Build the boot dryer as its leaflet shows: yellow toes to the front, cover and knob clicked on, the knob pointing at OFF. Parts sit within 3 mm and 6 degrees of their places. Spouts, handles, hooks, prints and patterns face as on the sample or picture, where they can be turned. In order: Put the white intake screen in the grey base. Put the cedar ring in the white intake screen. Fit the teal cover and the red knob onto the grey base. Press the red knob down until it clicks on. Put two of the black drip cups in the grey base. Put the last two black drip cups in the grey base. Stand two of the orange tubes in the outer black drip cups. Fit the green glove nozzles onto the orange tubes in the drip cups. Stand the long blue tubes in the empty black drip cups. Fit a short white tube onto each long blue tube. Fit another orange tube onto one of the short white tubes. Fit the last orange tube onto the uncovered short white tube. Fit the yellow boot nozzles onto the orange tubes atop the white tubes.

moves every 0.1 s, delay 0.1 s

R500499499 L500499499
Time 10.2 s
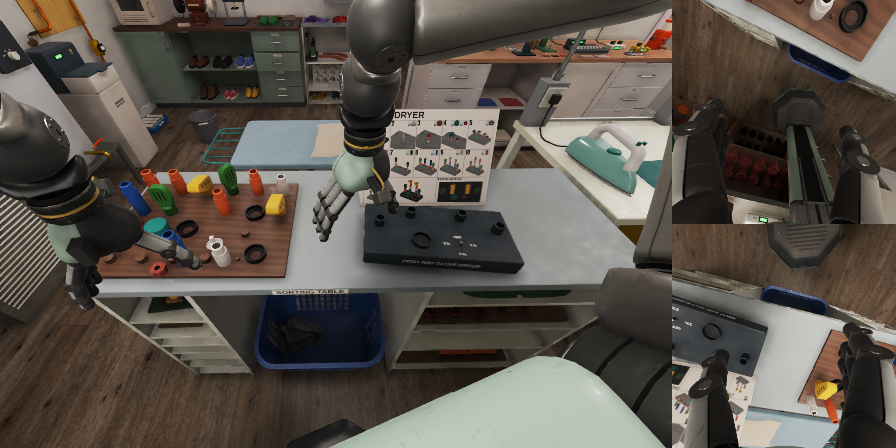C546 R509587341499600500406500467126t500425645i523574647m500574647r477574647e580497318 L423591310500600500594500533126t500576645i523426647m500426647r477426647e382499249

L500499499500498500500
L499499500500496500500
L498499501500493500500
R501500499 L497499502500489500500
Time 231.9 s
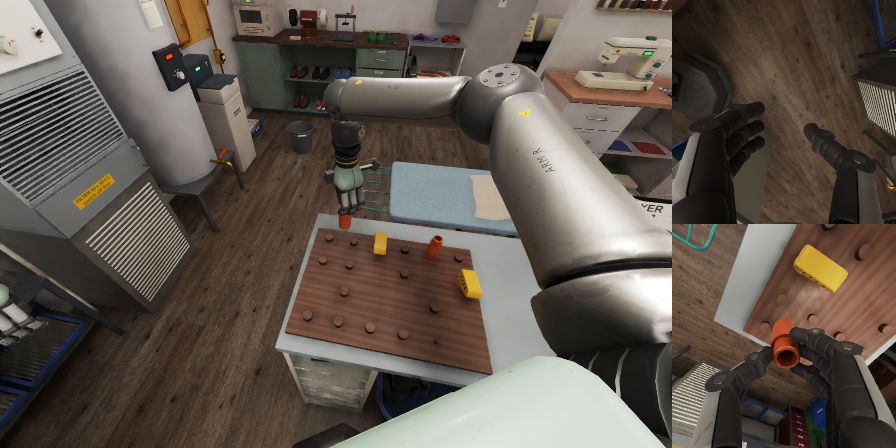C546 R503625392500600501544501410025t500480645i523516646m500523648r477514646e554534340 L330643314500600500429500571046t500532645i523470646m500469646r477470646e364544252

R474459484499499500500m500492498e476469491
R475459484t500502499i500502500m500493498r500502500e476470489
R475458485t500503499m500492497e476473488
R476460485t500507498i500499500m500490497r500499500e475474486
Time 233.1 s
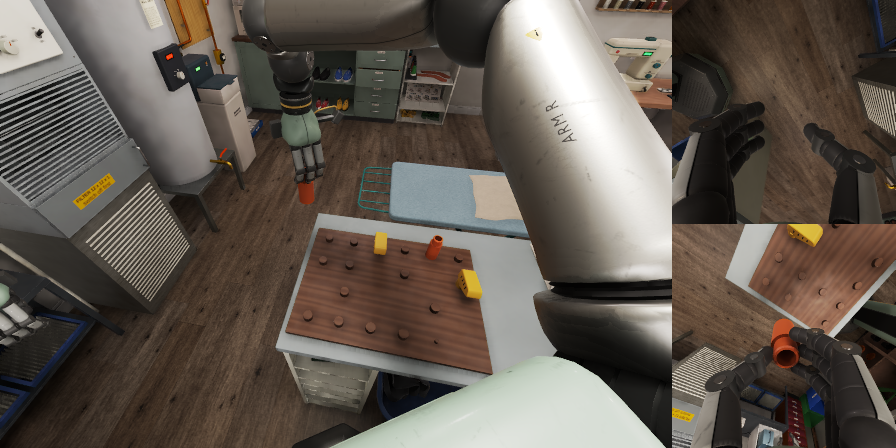C546 R480591380500600500546500411025t500479646i523516646m500522648r477515646e536509329 L330643314500600500429500571046t500532645i523470646m500469646r477470646e365544252

Rt500502499m500493498
Ri500502500m500494498r500502500
hold
R503500498m500495499
R503500498t500504499m500494499
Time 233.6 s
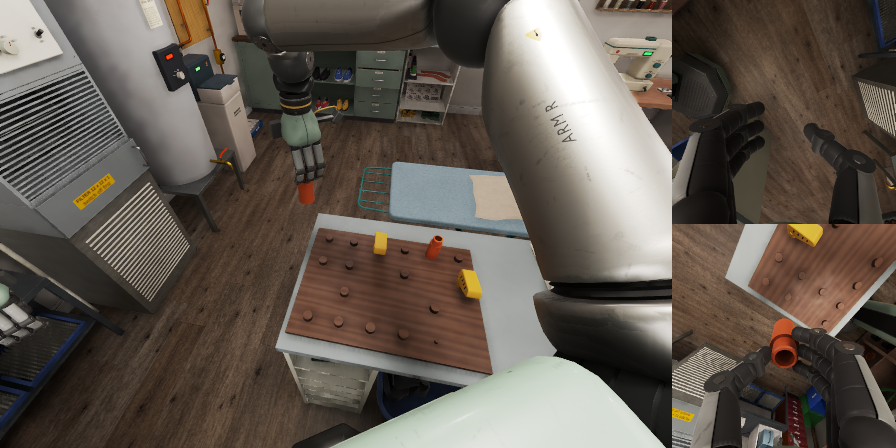C546 R480591380500600500546500411026t500478646i523518646m500522647r477517646e537509329 L330643314500600500429500571046t500532645i523470646m500469646r477470646e365544252

Rt500506498i500499500m500493498r500499500
Rt500507498i500498500m500492498r500498500
hold
Rt500506498m500493498
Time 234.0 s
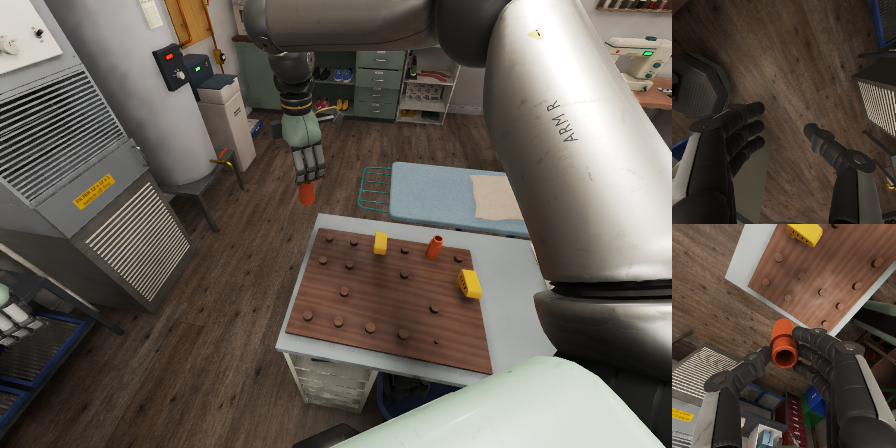C546 R481591380500600500546500411025t500479645i523517646m500522648r477516646e537509329 L330643314500600500429500571046t500532645i523470646m500469646r477470646e365544252

Rt500504499 B498494493
Rt500503499i500501500m500494498r500501500 B493483480
B487470467
Rt500502499i500502500 B483459455
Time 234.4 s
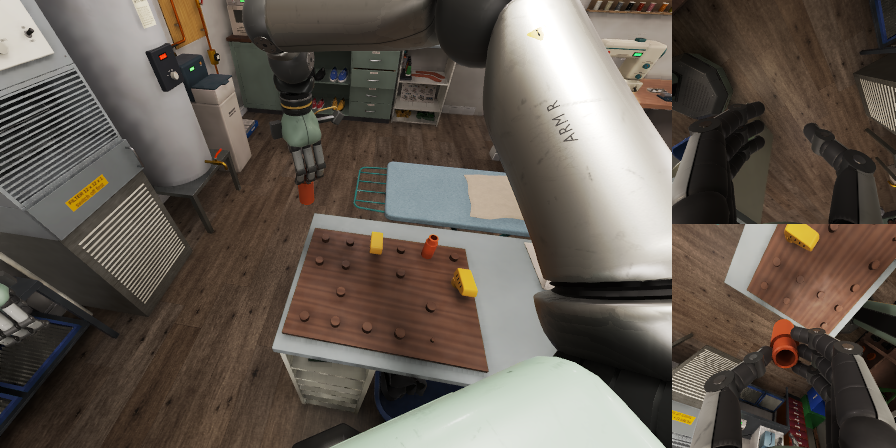C546 R482591380501600500546499411025t500479645i523517646m500522648r477516646e545509328 L332644314501600500429501571046t500532645i523470646m500469646r477470646e371543254

Rr500501500 B479450445
Rt500503499 B476445438
Rt500506498i500499500m500493498r500499500 B474443435
Rt500509497i500497499m500491498r500498499 B475444436
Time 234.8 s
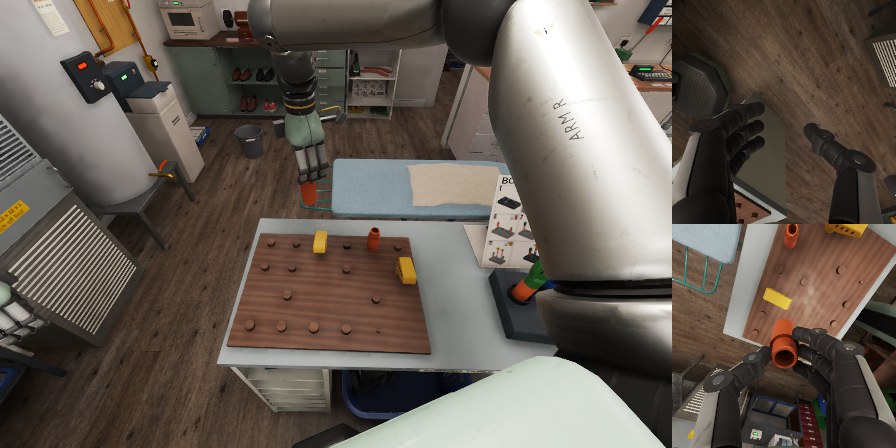C546 R481591380500600500546500411026t500478645i523518646m500522647r477517646e543508327 L331642314500600500429500571046t500532645i523470646m500469646r477470646e368543254

Rt500510497r500497499 B476447439
B479453445
Rt500507498m500490497r500499500 B483461454
Rt500505498m500491497 B487470466
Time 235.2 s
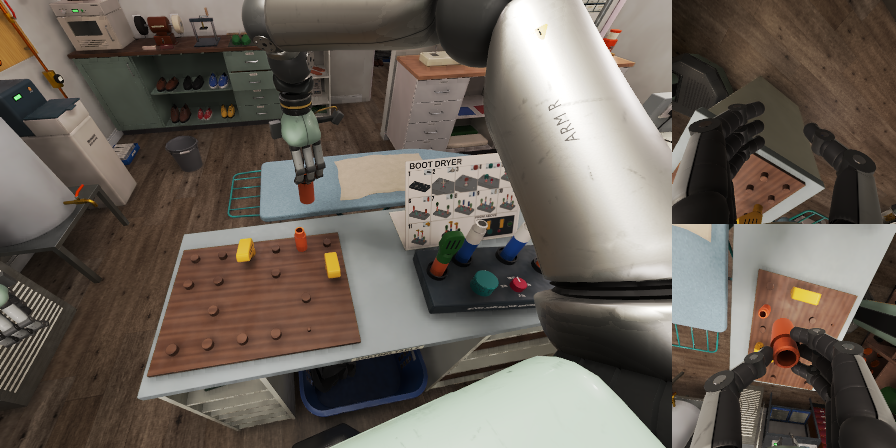C546 R480591380500600500546500411024t500481645i523516645m500523648r477514645e539509328 L329642314500600500429500571046t500532645i523470646m500469646r477470646e366544254

Rt500503499i500501500m500492497r500501500 B492482479
Rt500502500i500502501m500493498r500502501 B498492490
B501491490
Rt500504499i500501500m500491497 B502480479
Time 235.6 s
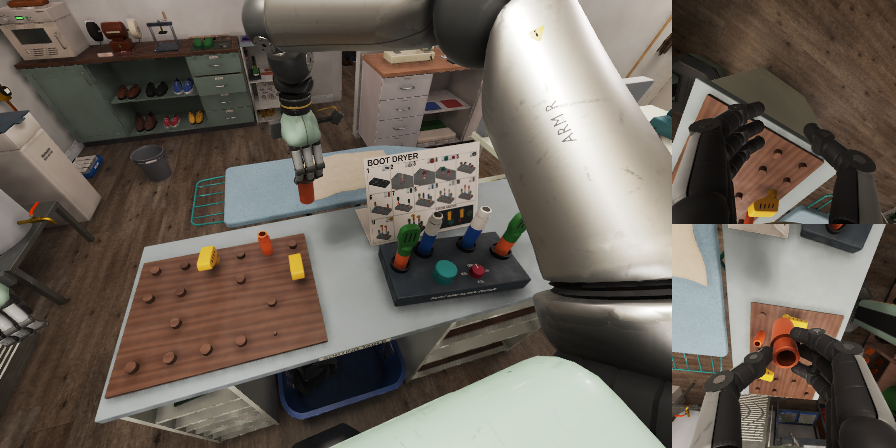C546 R479591380500600500546500411025t500479645i523517646m500522647r477515646e536509329 L329642314499600500429500571046t500532645i523470646m500469646r477470646e364544254

Rt500504499m500493498 B502466465
Rt500503499i500501500 B502453453
Rr500501500 B501444444
B501439438
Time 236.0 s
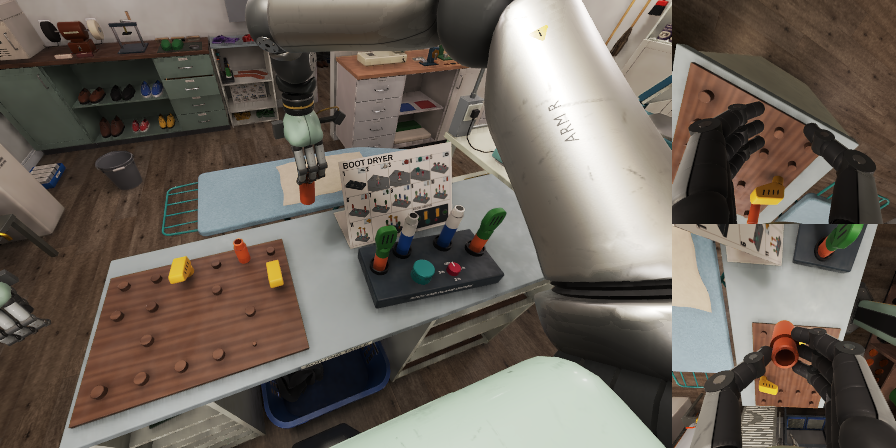C546 R483591381501600500546499411025t500479645i523517646m500522647r477516646e547509330 L333643315501600500429500571046t500532645i523470646m500469646r477470646e372543257

B501437435
Rt500505498i500499500m500493498 B501438437
Rr500499499 B501443441
Rt500506498m500492498 B501449447
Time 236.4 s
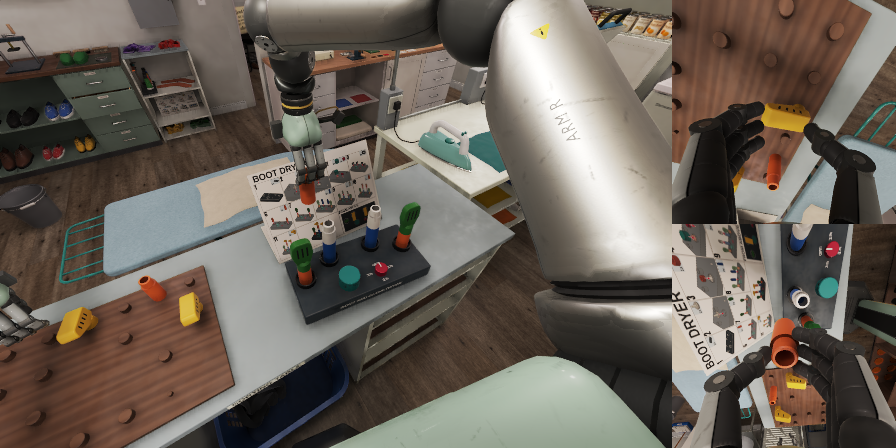C546 R480591379500600500546500411025t500479645i523518646m500522647r477517646e541508328 L330642313500600500429500571046t500532645i523470646m500469646r477470646e367544255

Ri500499500 B501458456
Rt500507498i500499500m500491498r500499500 B501470468
Rr500499500 B501483481
Ri500499500
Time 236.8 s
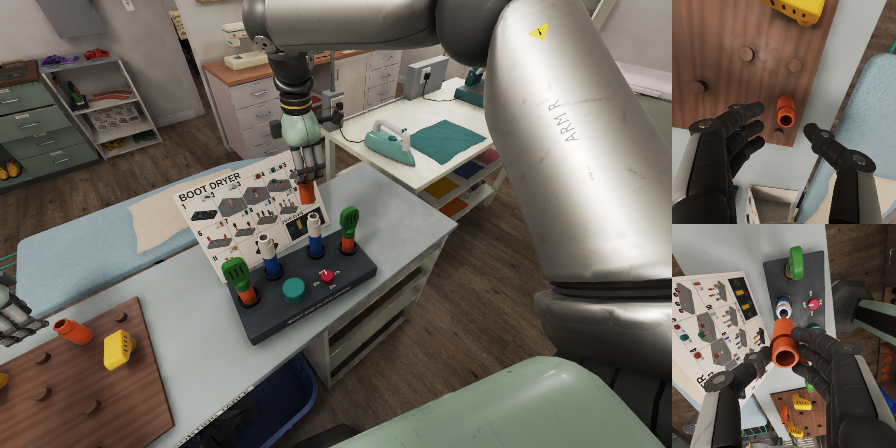C546 R480591379499600499546500411025t500479645i523516646m500522647r477515645e535509327 L329642313499600499429500571046t500532645i523470646m500469646r477470646e363544251

Rt500506498m500492498
Rt500504499i500501500r500501500
Rt500503499m500493498
Rt500502499
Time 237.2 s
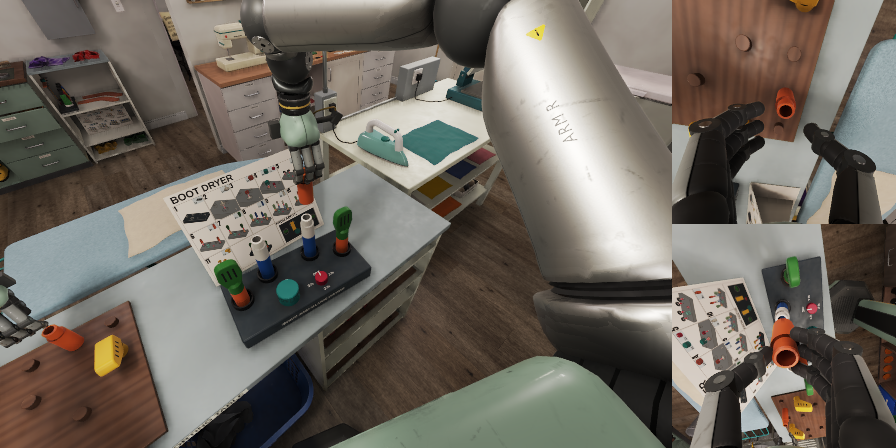C546 R481591380501600500546500411025t500480645i523516646m500522648r477515645e538509329 L330643314500600500429500571046t500532645i523470646m500469646r477470646e366544253

Ri500501500
Rt500504499m500492498
Rt500507498i500499500m500491498r500499500
Rt500509497i500498499m500490497
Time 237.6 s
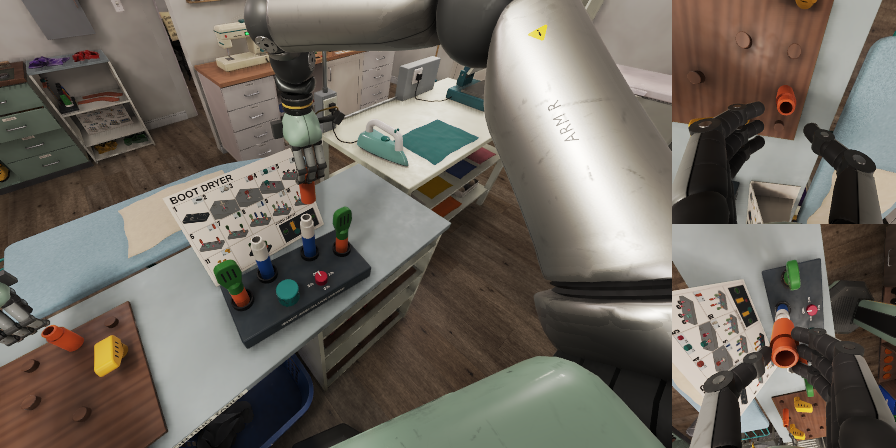C546 R481591380500600500546500411025t500479645i523517646m500522647r477516646e536509328 L330642314500600500429500571046t500532645i523470646m500469646r477470646e364544252

Rr500498500
R502499499t500507498i500499500m500491497r500499500 L501502499
Rt500506498 L502509500
Rm500492497 L501517501
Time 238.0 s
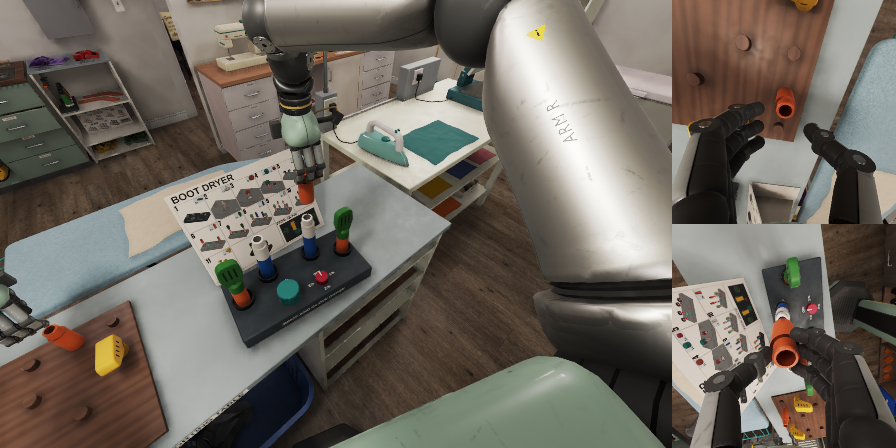C546 R481591380500600500546500411024t500480645i523516645m500522648r477514645e537509329 L330644314500600500429500571046t500532645i523470646m500469646r477470646e365545253

Rt500504499i500501500m500492498r500501500 L500524499e504522510
L499526499
L499524498
Rm500491497 L500517499
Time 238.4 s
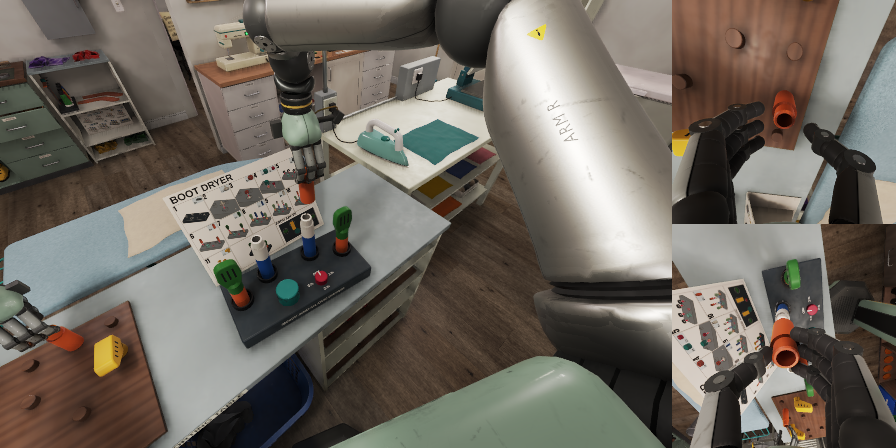C546 R481591380500600500546500411025t500479645i523516646m500522647r477515645e537509328 L329654314500600500429500571046t500532645i523470646m500469646r477470646e366552255

L502511499
L503506499
Rt500505498
Rt500506498
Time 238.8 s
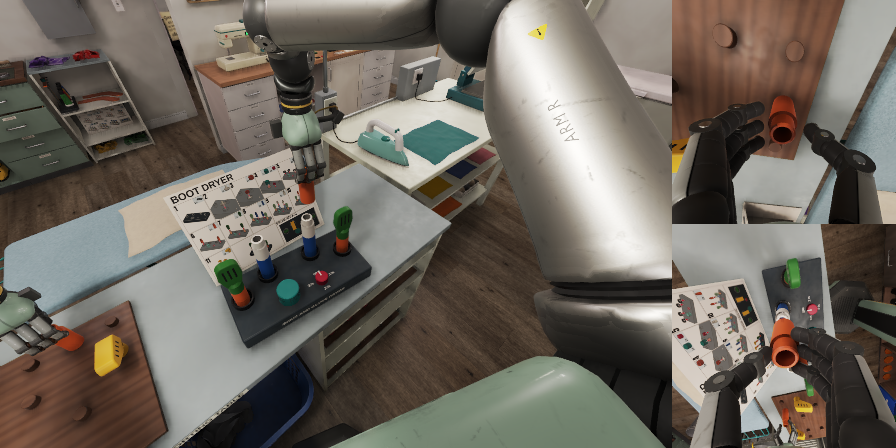C546 R481591380500600500546500411025t500479645i523517646m500522647r477515646e537509329 L329659314500600500429500571046t500532645i523470646m500469646r477470646e366555256

Ri500499500 L501499499
Rt500507498m500490497r500499500
hold
hold
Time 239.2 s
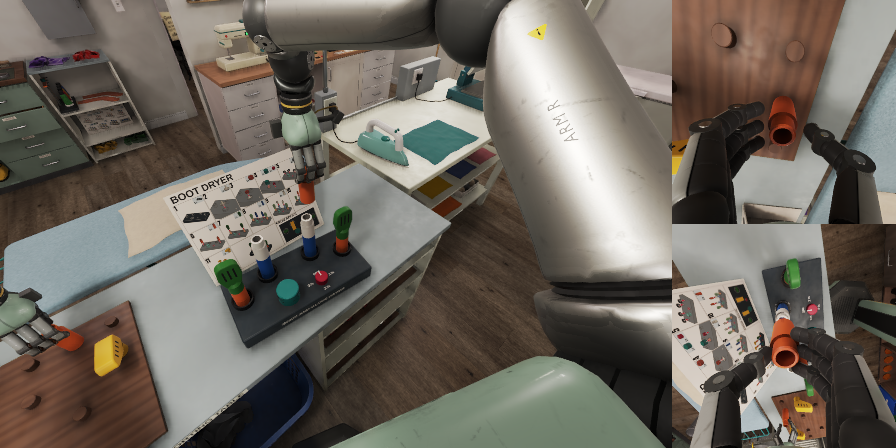C546 R481591380500600500546500411024t500479645i523516645m500522647r477515645e537509328 L329659314500600500429500571046t500532645i523470646m500469646r477470646e367555256

Rm500491498
Rt500506498m500492498
Rt500505499i500501500r500501500 L502498499
Rt500504499m500492498
hold
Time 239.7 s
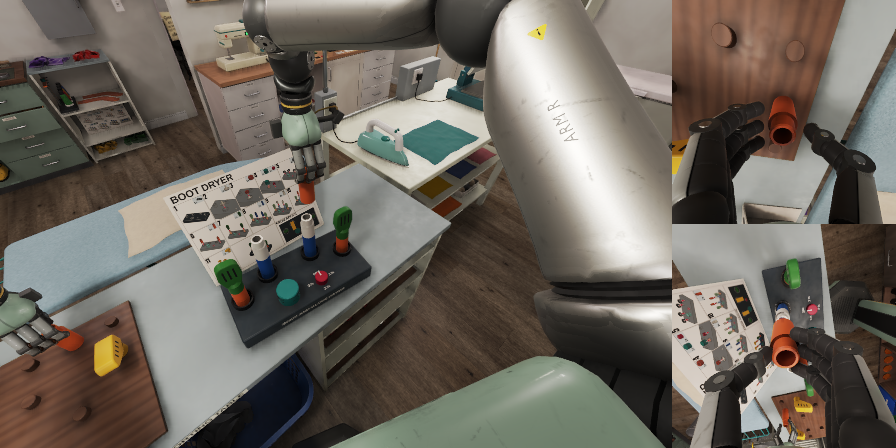C546 R481591380500600500546500411025t500479645i523516646m500522647r477515645e537509329 L329659314500600500429500571046t500532645i523470646m500469646r477470646e366555256

Rt500503499
hold
R502500498t500504499m500491498 Lt500499500i500501500m500501500r500501500
R501504499t500505498 L503499499t500496500i500504500m500505500r500504500
R501508499t500506498 L504499499t500492500i500508500m500508500r500508500
R500511499 Lt500489500i500510500m500510500r500510500
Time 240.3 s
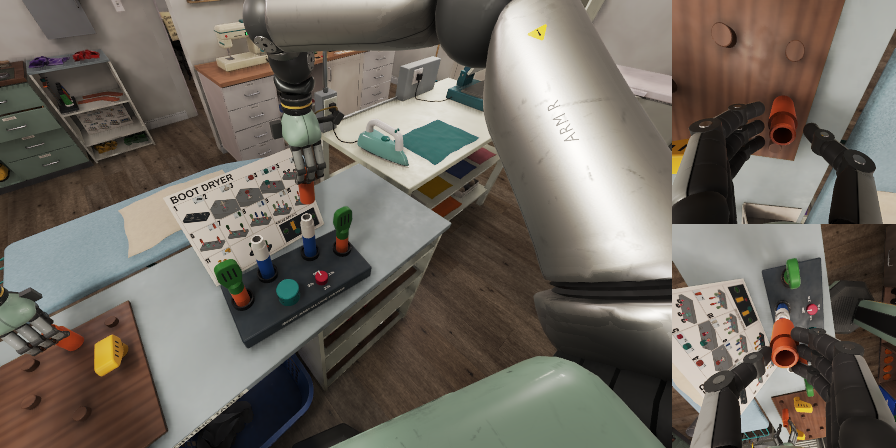C546 R480592380500600500546500411025t500479645i523517646m500522648r477515646e537510329 L329659314500600500429500571042t500531645i523472646m500471646r477472646e366555256

R500511499501500500500m500491497 Lt500499500i500500501m500501500r500500501
R500511499 L502499498t500495499i500502500m500503500r500502500
R501510498 Lt500499500i500502500r500502500
R501506498 Lt500496500i500505500m500505500r500505500
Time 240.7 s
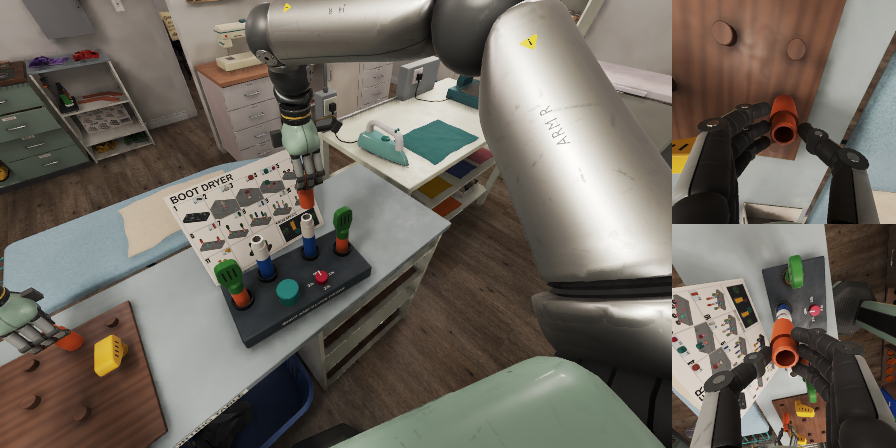C546 R480597380501600501546500411024t500479645i523517646m500521647r477515646e537512330 L330660314500600500429500571030t500524644i523476647m500477646r477477647e366555256

Ri500499500 Lt500496500i500505500m500504500
R502499499 Li500501500m500501500r500501500
L502498499t500493498i500502499m500503499r500502499
L502495499t500489496i500504498m500506498r500504498
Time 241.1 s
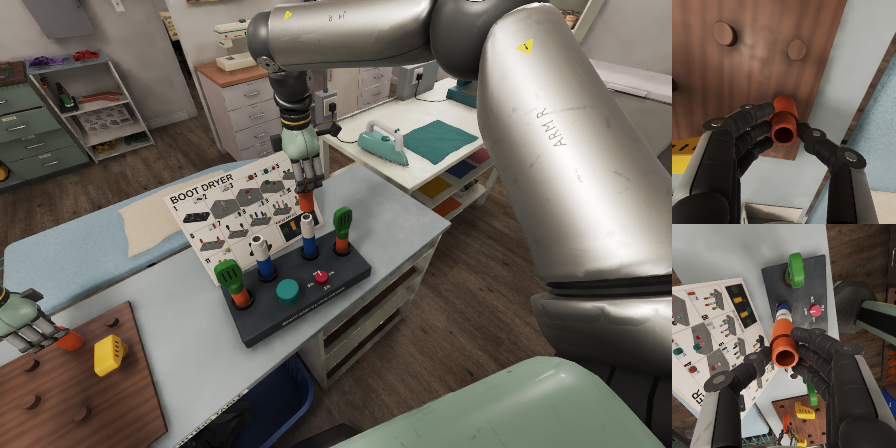C546 R480598380501600501546500411024t500479645i523516646m500522647r477515646e537512331 L330659314500600500429500571026t500522645i523481647m500478647r477481647e366555256

L502491499m500507497
L502484499t500490497i500505499m500511497r500505499
Ri500501500m500492497 L503477499t500492498
L507471501m500513497
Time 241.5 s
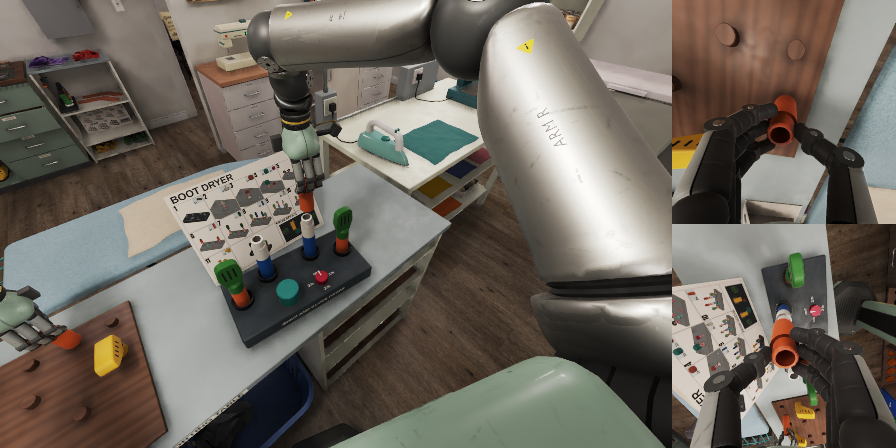C546 R480598380501600501546500411025t500479645i523516645m500522647r477515646e537512331 L330655314500600500429500571023t500518643i523485645m500477647r477485645e365551254

Rt500505499 L514468503i500502500r500502500
Rt500506498m500491497 L524469507
Rt500507498i500499500m500490497r500499500 L533472511t500494498m500511497
L540477514t500496499i500499501m500509498r500499501
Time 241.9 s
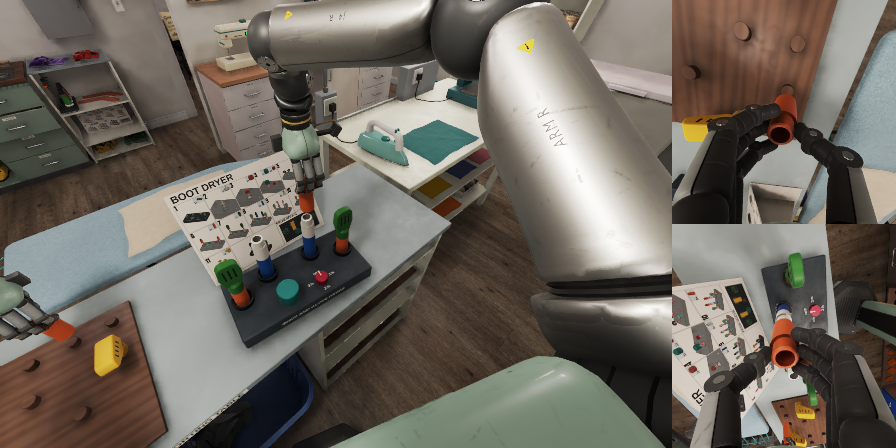C546 R480598380501600501546500411025t500479645i523517646m500522647r477515646e537512331 L335644316500600500429500571023t500518644i523487645m500477647r477487645e365546252

Rt500508498 L545480516t500497500i500497501r500498501
Rt500507498 L548481517t500499500m500508498r500497501
Rt500506498m500491498 L547481517t500499500i500497501e509488515
Rt500505499i500501500m500492498r500501500 L547482516m500506499r500497501e512482518
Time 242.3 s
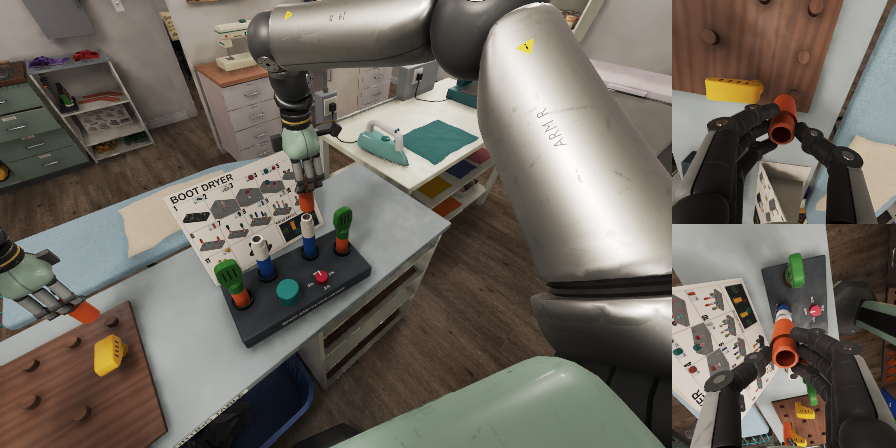C546 R480598380501600501546500411024t500480645i523516645m500522647r477514645e537512331 L355634324500600500429500571024t500520645i523485646m500478647r477486646e366540254

Rt500504499 L548481517t500499500e513484519
Rt500503499m500492498 L548482517i500498500e515485521
Rm500493498r500501500 L547482516e518483523
L547482517m500504499e519485523
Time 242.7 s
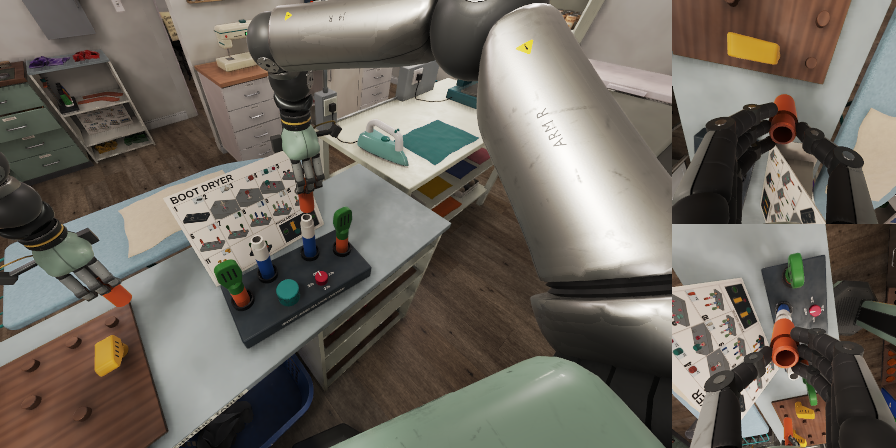C546 R480598380501600501546500411025t500479645i523516646m500522647r477515646e537512331 L375627332500600500429500571025t500521645i523483646m500478648r477483647e372532262

Rt500504499m500492498 L547482516r500499500e521485523
Rt500506498 L547482516e524483524
Rm500491497r500499500 L547481516e525486524
L548481517e526491525
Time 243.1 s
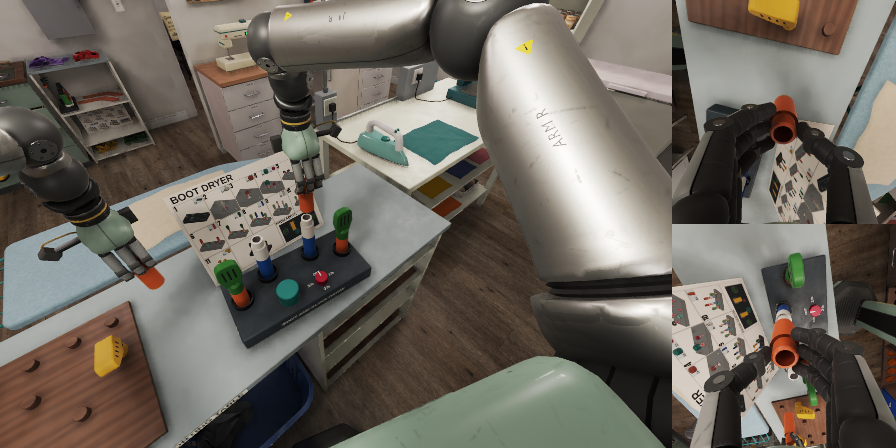C546 R480598380501600501546500411025t500479645i523517646m500522647r477516646e537512331 L395620339500600500429500571025t500521646i523482646m500478648r477483647e381525270

L548482517t500499499e531485524
Ri500499500 L547482517e533484523
L547481517e533490523
L548482516t500496499i500501500m500505498r500501500e536490522
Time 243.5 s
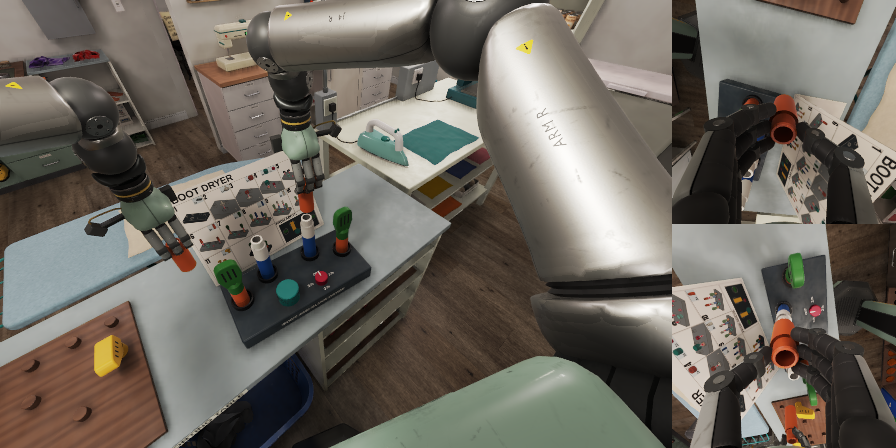C546 R480598380500600501546500411025t500479645i523516646m500522647r477515645e537512330 L415612347500600500429500571026t500522645i523482646m500479648r477483647e393519279

Rm500492498 L547483516t500493498i500502500m500507498r500502499e540487520
L547482516t500491498i500503500m500507498r500503499e541489519
Ri500501500 L546482516t500492498i500502499
Rt500505499r500501500 L542483514t500494498m500506498
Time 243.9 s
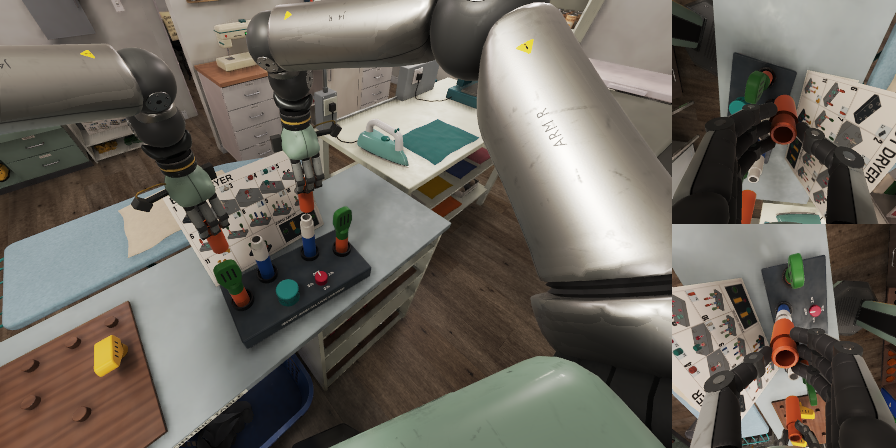C546 R479598380500600501546500411025t500479645i523516645m500522647r477515645e537512330 L433606353500600499429500571024t500521645i523484646m500479647r477484646e406515285

Rt500504499m500492498 L536486512t500497499i500499500r500499500e538493511
L527489509t500498499m500506498e532493507
Rt500505499 L517492505i500498501
L508496501t500499500
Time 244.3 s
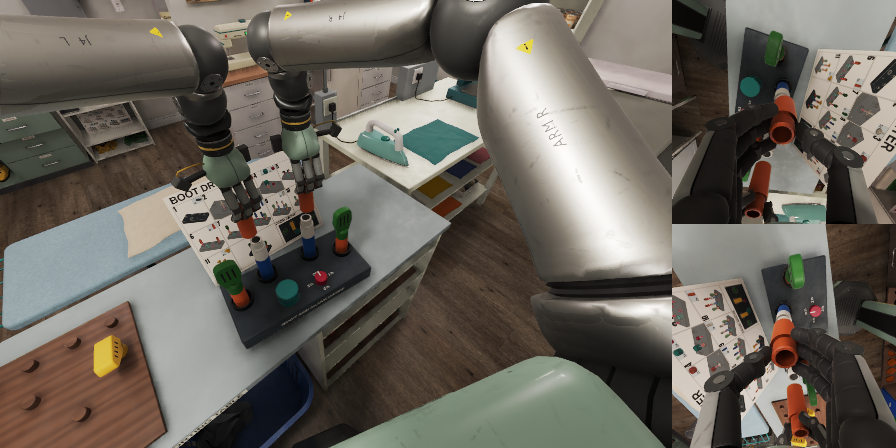C546 R479598380500600501546500411025t500479645i523517646m500522647r477516646e536512330 L449600360500600500429500571025t500521645i523484646m500478647r477484646e422511290

Lt500497499m500507498
Lt500496499i500501500
Rt500504498m500493498
Rt500503499 L500499498
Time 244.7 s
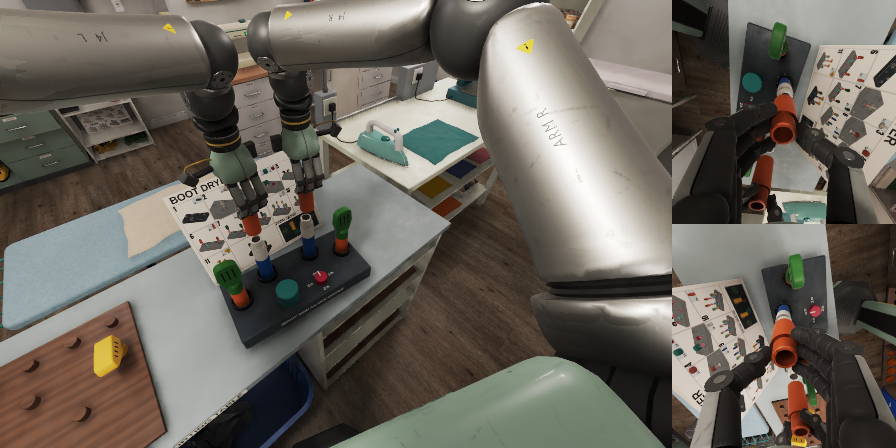C546 R479598380500600501546500411025t500479645i523517646m500522647r477516646e536512330 L450599360500600500429500571025t500521645i523483646m500479647r477484646e423511290

Ri500501500 Lm500506499
Rt500505499m500492498 L500499498i500499500m500505499
Rt500506498i500499500 L499500497t500497499
Ri500499500r500499500
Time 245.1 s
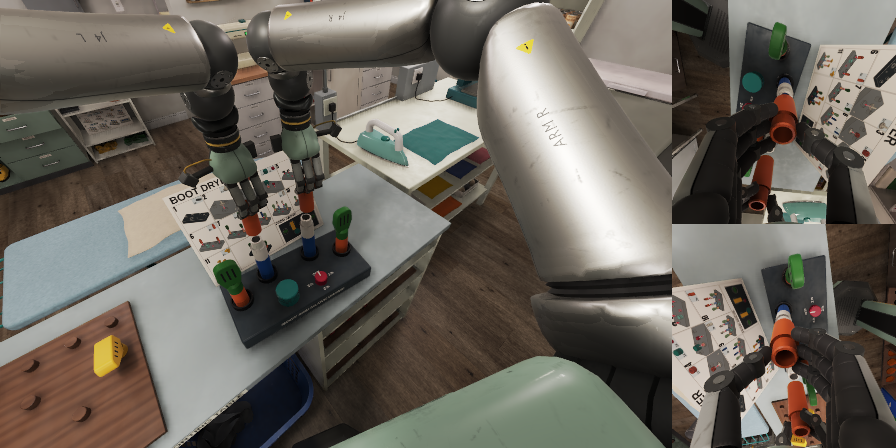C546 R479598380500600501546500411025t500479645i523517646m500522647r477516646e536512330 L450599360500600500429500571025t500521645i523484646m500478647r477484646e422511290

Lt500498499
hold
Rt500505499 Lt500497499
Rt500504499i500501500m500493498r500501500 Lt500495499i500501500m500507498
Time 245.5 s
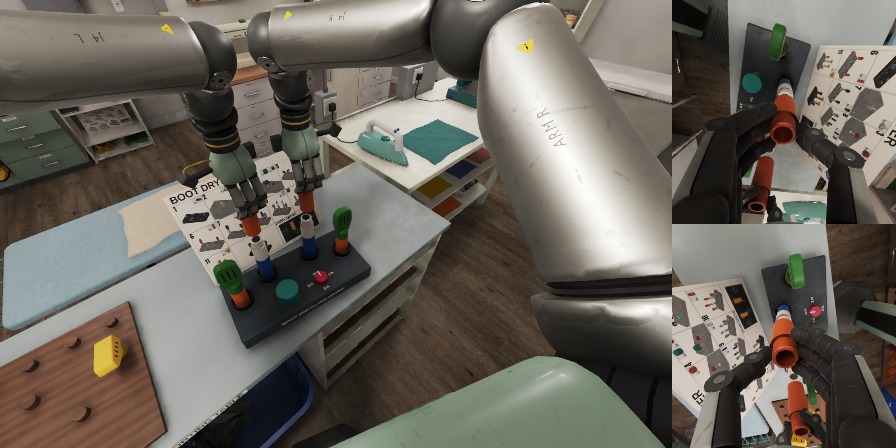C546 R479598380500600501546500411025t500479645i523516646m500522647r477515646e537512330 L450599360500600500429500571025t500522645i523483646m500479647r477484646e422511290

Lt500494498r500501500
Rt500504499
Lm500506498
Rm500492498 Lt500496499
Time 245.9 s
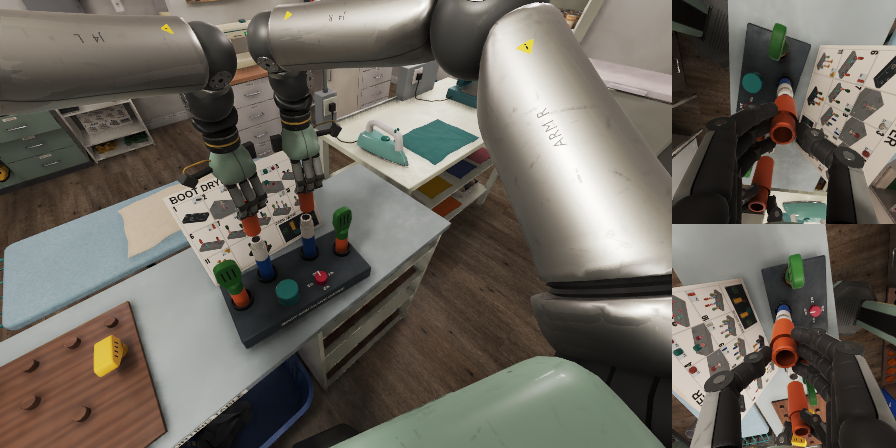C546 R479598380500600501546500411025t500479645i523517646m500522647r477516646e536512330 L450599360500600500429500571024t500521645i523484646m500479647r477485646e422511290

Lt500497499r500499500
Li500499500
R499502498
R498509499499499500500 Lm500507498
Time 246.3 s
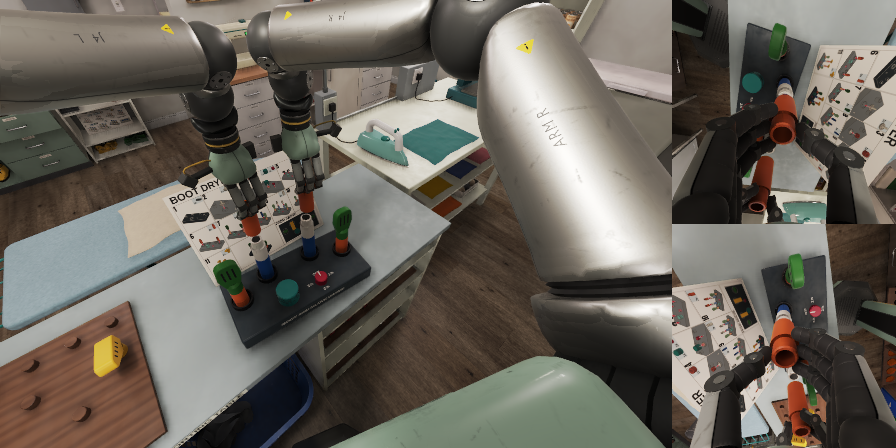C546 R479598380500600501546500411025t500479645i523517646m500522647r477516646e536513330 L450599360500600500429500571024t500521645i523484646m500478647r477484646e422511290

R497515499 Lt500495499i500501500r500501500
R497517499499499500500 Lt500494499m500508498
R498516498499500500500 Lr500502500
R500514498 Lm500507498r500501500
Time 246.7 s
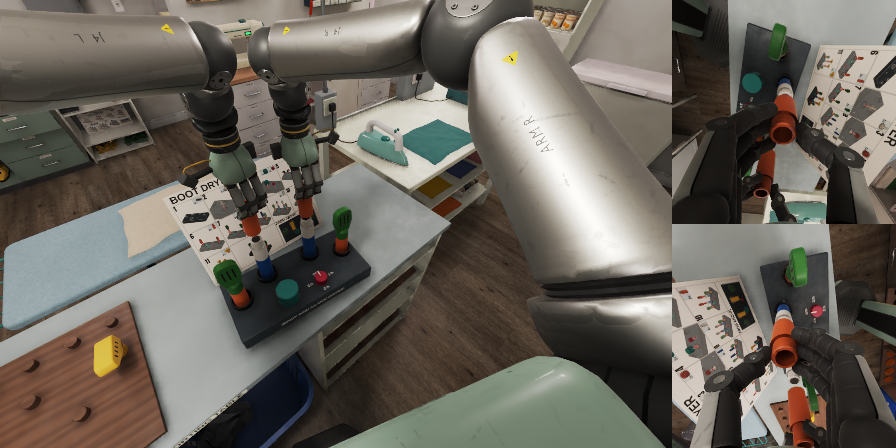C546 R478605380500600499547499412025t500479645i523517646m500522647r477516646e535517332 L450599360500600500429500571024t500521645i523484646m500478647r477485646e422511290

R500512498 L500499498t500496499m500506498r500499500
R500511498 Lt500498499i500499500
R500512498
R501513498 Lt500499499i500498500m500505498
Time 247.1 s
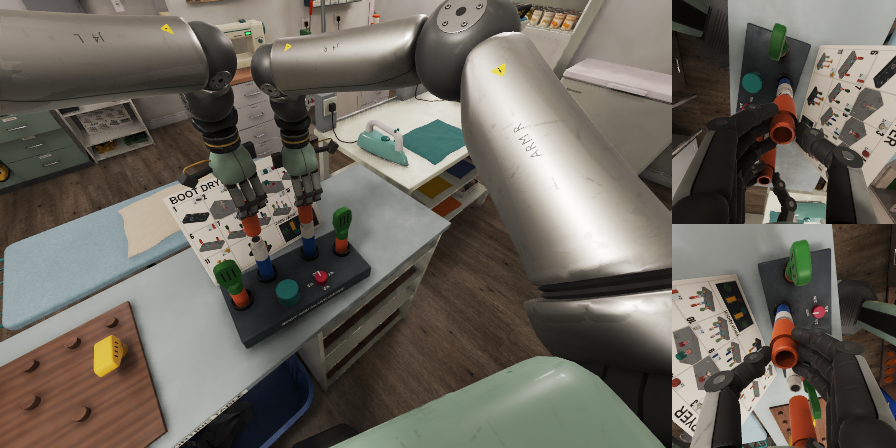C546 R478610380500600499546499411025t500479645i523517646m500521647r477516646e534520334 L450599360500600500429500571025t500521645i523484646m500478647r477484646e422512291

R501513499 Lm500505499r500499500
R500511499 Lt500497499m500506499
R500508498t500505498i500499500 Lt500493498i500502500m500507499r500501500
R501506498t500506498r500499500 Lt500490497i500503499m500508498r500503499
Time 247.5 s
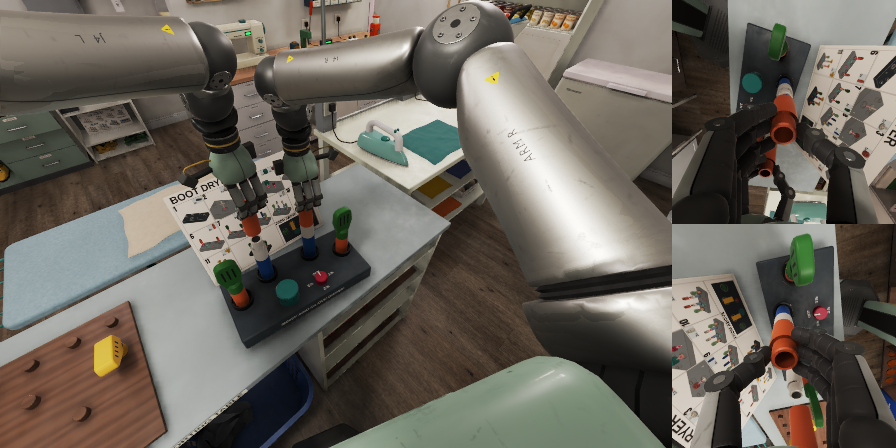C546 R478613380500600499546499411024t500479645i523517646m500521647r477516646e534521334 L450600360500600500429500571025t500522645i523483646m500479647r477483646e422512291

Rt500507498 Li500503499
Rt500510497i500498500m500491498r500498500 Lt500493498
R500506499 Lt500496499i500499500m500507498r500500501
Rt500509497 Lt500498500m500507498r500498501
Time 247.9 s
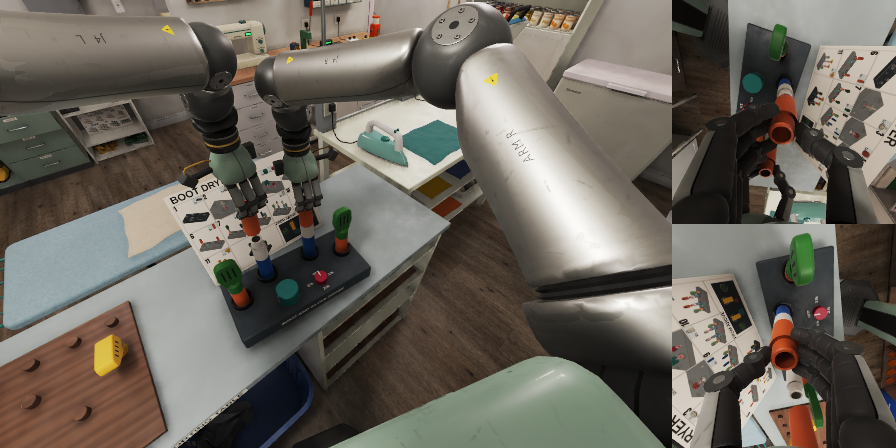C546 R478614381500600499546499411024t500480645i523516646m500521646r477515646e534522335 L450600360500600500429500571024t500520645i523486645m500478648r477486645e422512291

R501506498t500507498m500491499 L500499499i500498501m500506498
Rt500506498 Lt500499499
Rt500505499i500501500m500492499r500501500 Lt500498499r500498500
Lt500498499i500499500m500505499
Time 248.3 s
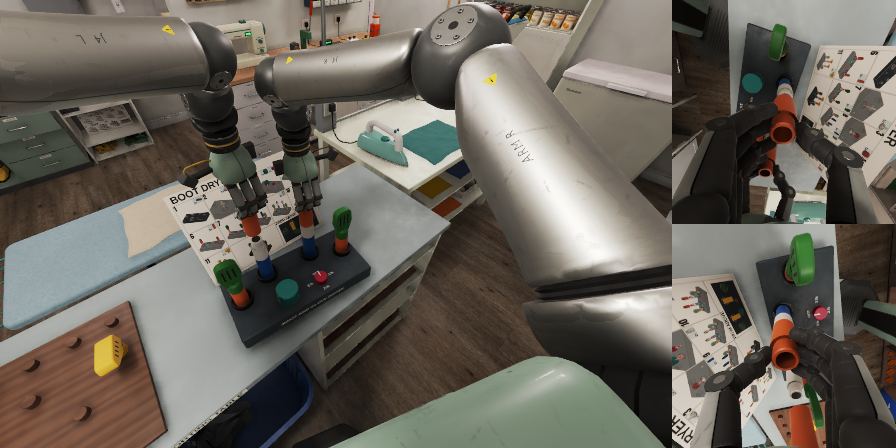C546 R478614380500600498546498411024t500480645i523515646m500522646r477514646e534522335 L450599360500600500429500571025t500522645i523484646m500479647r477484646e422512291

Rt500504499
R501505498t500503499m500496500 Lt500495499i500501500m500506499r500501500
R501502498t500501500i500499500m500499500r500499500 L500499500t500494498m500507498
R501500499t500499500i500499500m500501500r500499500 L500499501499500499500r500502500
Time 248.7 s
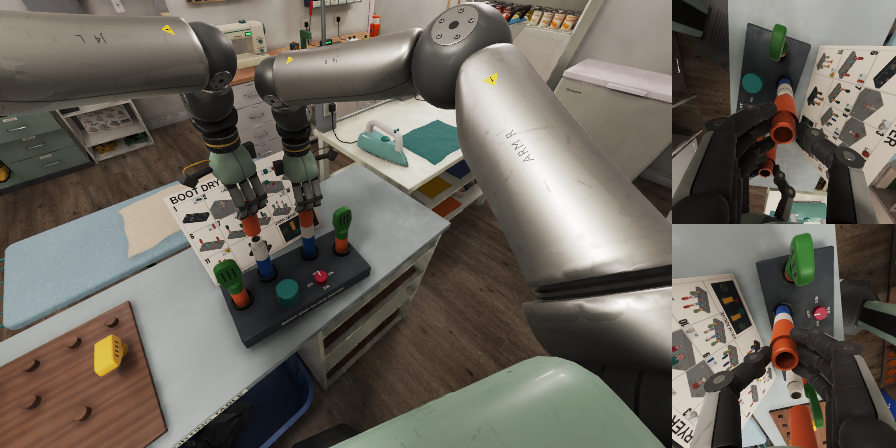C546 R478613380500600499546498411025t500479645i523516646m500522646r477515646e534521334 L450599360500600500429500571024t500521645i523484646m500479647r477484646e422512291

Ri500501500m500501500r500501500 Lt500496499m500506498r500501500
Rt500499500i500502500m500501500r500502500 L500498499t500497499i500499500
R500500497t500499500m500501500 L501498498500500499500t500498499m500505498r500499500
R500498497t500495500i500505500m500505500r500505500
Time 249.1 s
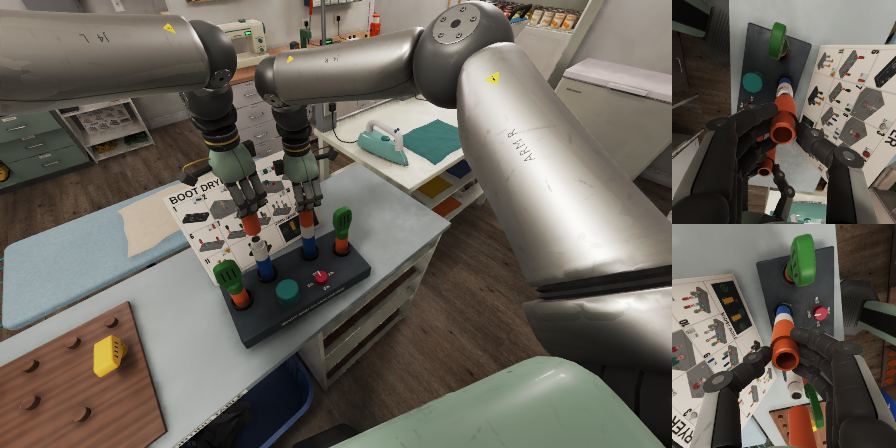C546 R478614380500600499546499411028t500478645i523517646m500524646r477516646e535521334 L450599361501600499429502571025t500521645i523484646m500479647r477485646e423512291

R500495498t500490500i500510501m500509500r500511501 Lt500498500m500505499
R501489499500501500500t500487500i500513501m500511500r500514501 Lt500496499m500506499
R501483498500503500500t500488500i500514501m500511500r500515501 Lt500493498i500502499m500508498r500502499
R501478497500506500500i500510500m500506500 Lr500502500
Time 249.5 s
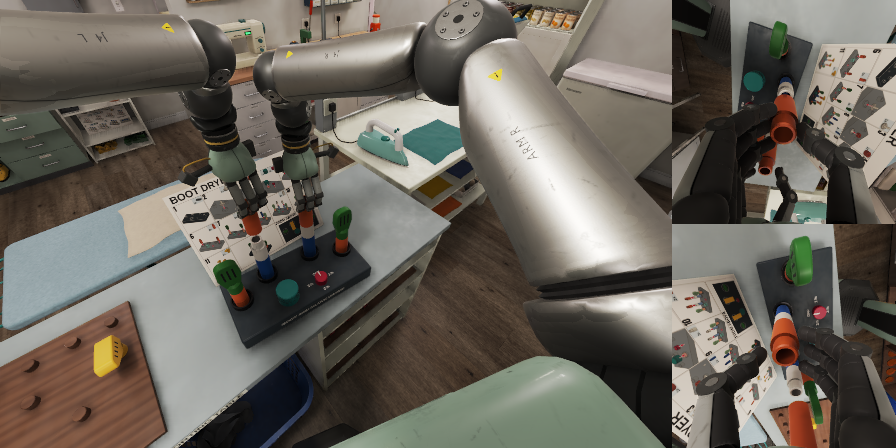C546 R478611380500600498545498411046t500469645i523527646m500533646r477526646e535520334 L450599361502600499429502571025t500522645i523483646m500479647r477484646e423512291

R501477496500510500500t500496500 Lt500494498i500501500m500506498r500501500
R503479494500514500500i500503500m500499500r500503500 Lt500495499
R505484490501517500500e507492498 Lt500496499r500499500
R509490485501519500500e513489498 Lt500497499i500499500m500506498
